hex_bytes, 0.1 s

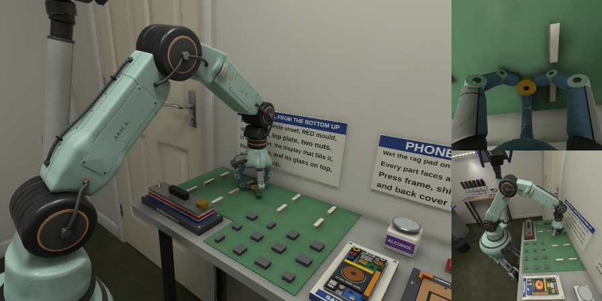R 96 427 834, 0 100 0, -16 0 99, 27, tips 0 -22 133, 19 11 134, -18 11 134. Base. Camera 422, 0 33 94, 100 0 0

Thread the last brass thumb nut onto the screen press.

800800800800800800E9680081C7EF7D97EC7E98267E67EA800800800
